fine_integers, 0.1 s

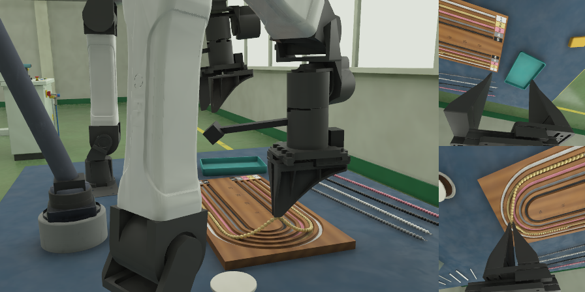R 279 -151 63, 2 0 -100, 19 98 0, 4. L 308 238 173, 8 -4 -100, 0 100 -4, 75. Camera 13 -642 272, 34 92 -20, 94 -35 -2
27882,-15102,6319,3031,31097,-11,419,30771,23792,17268,2,30558,-682,7500

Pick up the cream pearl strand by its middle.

27921,-15044,6510,2997,31082,29,339,30829,23724,17316,97,30439,-784,7500
